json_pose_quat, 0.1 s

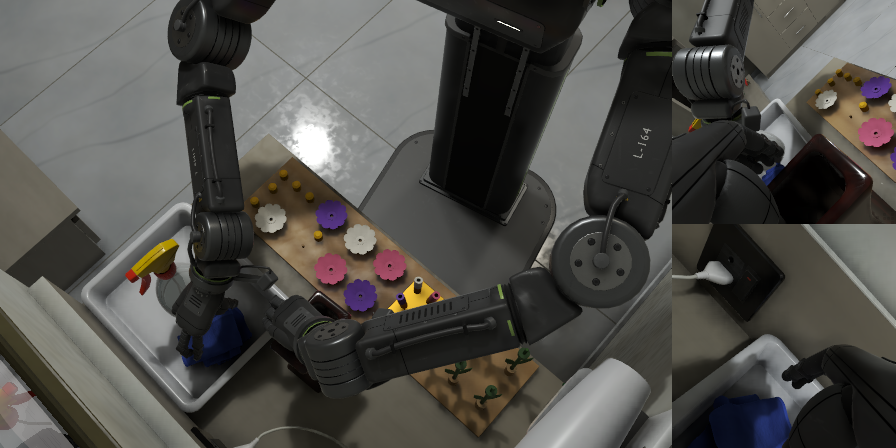R 588 -165 831, 0 0 -100, 100 -9 0, 81, tips 13 -11 103, 20 88 105, 5 90 106, -8 33 56, -18 33 50. L 530 -12 936, 0 1 -100, 26 96 1, 81, tips 13 12 103, 17 -89 104, 3 -90 106, -11 -89 103, -23 -87 86. Base. Camera 687 201 1912, -29 -25 -92, -52 85 -6
{"right": {"position": [0.588, -0.165, 0.831], "rotation": [0.000, 0.737, 0.675, 0.000], "gripper": 0.081, "thumb": [0.013, -0.011, 0.103], "index": [0.020, 0.088, 0.105], "middle": [0.005, 0.090, 0.106], "ring": [-0.008, 0.033, 0.056], "little": [-0.018, 0.033, 0.050]}, "left": {"position": [0.530, -0.012, 0.936], "rotation": [0.002, -0.132, -0.991, -0.006], "gripper": 0.081, "thumb": [0.013, 0.012, 0.103], "index": [0.017, -0.089, 0.104], "middle": [0.003, -0.090, 0.106], "ring": [-0.011, -0.089, 0.103], "little": [-0.023, -0.087, 0.086]}, "base": [0.000, 0.000, 0.000]}

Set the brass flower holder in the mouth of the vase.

{"right": {"index": [0.020, 0.089, 0.104], "middle": [0.005, 0.089, 0.105], "ring": [-0.009, 0.034, 0.056], "little": [-0.017, 0.033, 0.051]}, "left": {"position": [0.499, -0.013, 0.966], "rotation": [0.002, -0.191, -0.982, -0.006], "thumb": [0.013, 0.011, 0.103], "ring": [-0.011, -0.090, 0.103], "little": [-0.024, -0.088, 0.086]}}
